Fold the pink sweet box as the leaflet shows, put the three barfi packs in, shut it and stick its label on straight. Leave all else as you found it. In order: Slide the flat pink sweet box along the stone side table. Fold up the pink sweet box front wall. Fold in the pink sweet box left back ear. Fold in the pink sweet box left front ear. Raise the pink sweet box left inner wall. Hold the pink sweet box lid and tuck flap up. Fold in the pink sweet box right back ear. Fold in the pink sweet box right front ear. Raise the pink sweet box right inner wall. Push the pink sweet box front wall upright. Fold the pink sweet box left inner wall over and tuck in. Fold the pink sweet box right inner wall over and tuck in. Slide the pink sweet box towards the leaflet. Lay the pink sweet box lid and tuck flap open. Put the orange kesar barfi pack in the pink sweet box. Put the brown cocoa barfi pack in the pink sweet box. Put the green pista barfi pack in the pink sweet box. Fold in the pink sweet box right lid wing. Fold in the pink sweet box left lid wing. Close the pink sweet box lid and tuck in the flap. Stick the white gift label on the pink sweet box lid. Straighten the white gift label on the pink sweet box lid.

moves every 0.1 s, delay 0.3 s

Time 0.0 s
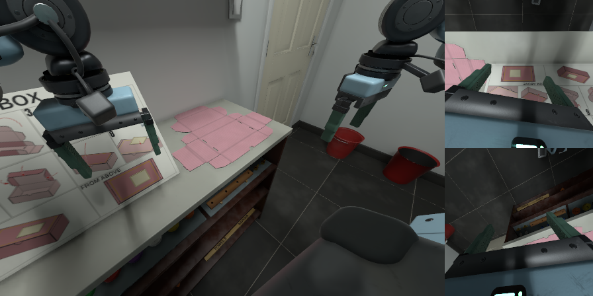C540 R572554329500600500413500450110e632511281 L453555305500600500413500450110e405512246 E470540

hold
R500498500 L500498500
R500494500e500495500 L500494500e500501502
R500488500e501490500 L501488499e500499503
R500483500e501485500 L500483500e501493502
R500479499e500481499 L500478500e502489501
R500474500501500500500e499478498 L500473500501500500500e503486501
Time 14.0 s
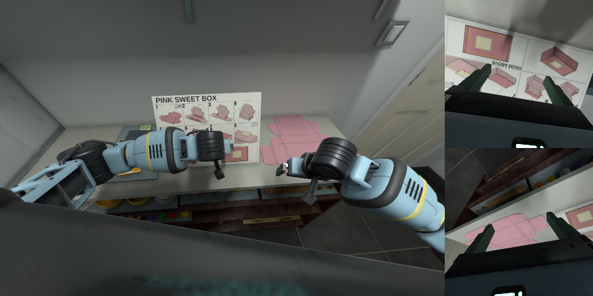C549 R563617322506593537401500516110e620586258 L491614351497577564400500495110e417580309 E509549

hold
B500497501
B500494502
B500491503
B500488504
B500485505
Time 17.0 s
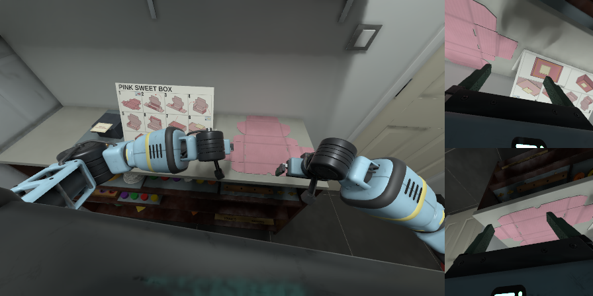C549 R563617322506593537401500516110e622586259 L491614351497577564400500495110e418580309 E509549

B500473508
B500475507
B500478507
B500481507
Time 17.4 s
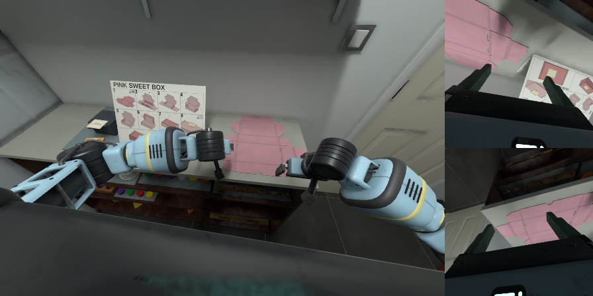C549 R563617322506593537401500516110e622586258 L491615351497577564400500495110e418580309 E509549

B500484506
B500486504
B500489503
B500492502
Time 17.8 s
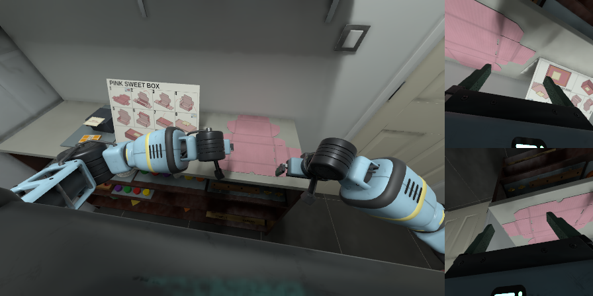C549 R563617322506593537401500516110e621586258 L491615351497577564400500495110e418580309 E509549

B500496501
hold
hold
hold
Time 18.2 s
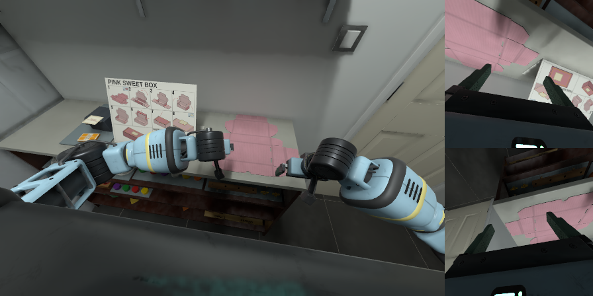C549 R563617322506593537401500516110e620586258 L491614351497577564400500495110e417580309 E509549

hold
hold
hold
hold
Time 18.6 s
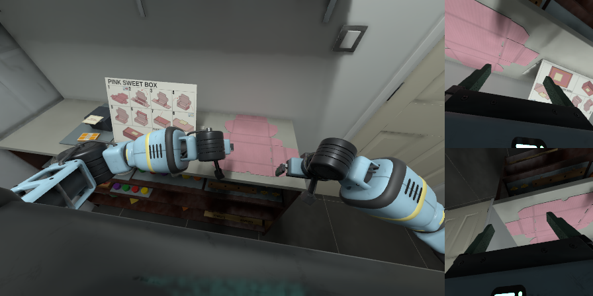C549 R563617322506593537401500516110e620586258 L492615351497577564400500495110e417580309 E509549

hold
R508503527504504499460 L499504520500498500460
R516505554508509497460 L499508540500497500460
R519506565510510497460 L499509549500497500460
R519506564510510497460 L498509548500497500460e512493506
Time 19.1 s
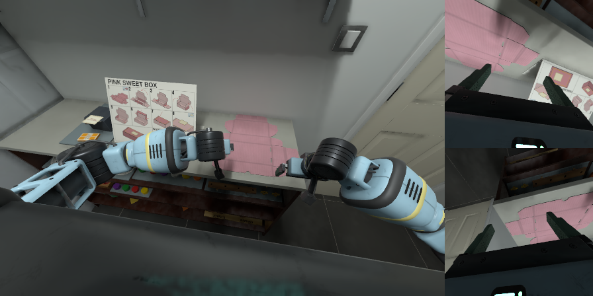C548 R564617327508592539402500518103e619586260 L491615355496577564400500494104e418580310 E509549

R519505563510510497460 L498508546500497500460e515493507
R519504562511510496460e478496524 L498507546501496500460e519494506
R519505563511510496460e475494525 L498509547501496499460e523495505
R518504559510509497468 L499507544501497499468e524494505
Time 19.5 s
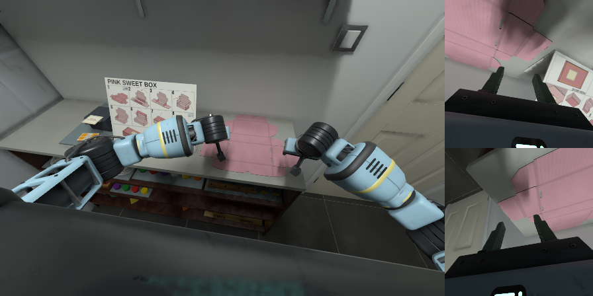C549 R572620354519585549406501534046e611586269 L491619375493577563401499489046e424577312 E509549

R511503536506506498500 L499505526
R503500512503502499500 L500501509500500500500
hold
hold
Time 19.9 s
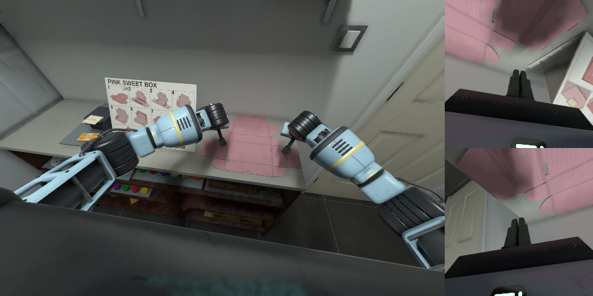C549 R579622377529577556411501546000e601584278 L490623392490577563401500484000e432575313 E509549

hold
hold
hold
hold
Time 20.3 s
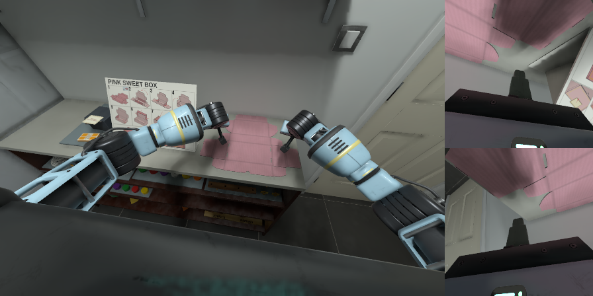C549 R579622377529577557411500545000e601584278 L490623393490577563401500485000e433575314 E509549

R501517506 L501517505
R502534512 L501534511
R503540513 L501541512
R502533512 L501535511
R501526506 L501527506
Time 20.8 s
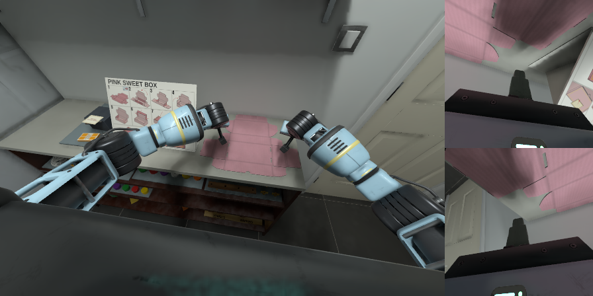C548 R580627379529577557411500546000e598586279 L490628394490577563401500485000e436578313 E509549

R500520499 L500520499
R497510484 L497510484e487506497
R495503469 L495504469e470508496
R494502461 L493502460e466511494
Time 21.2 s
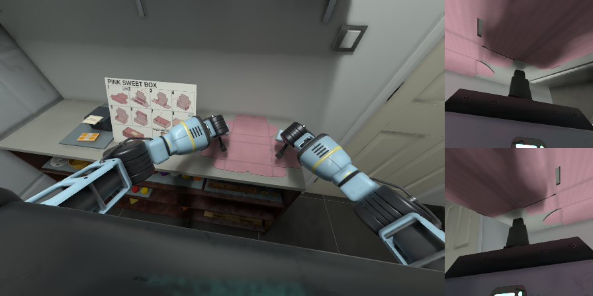C549 R580641383529577557411500546000e592589280 L490642398490577563401500485000e443582310 E509549

R494503459e524510477 L493503459e470511493
R494503460e522507477 L493503461e474509492
R495503461e519507477 L493503461e477508492
R494503460e517507477 L493503460e479508491
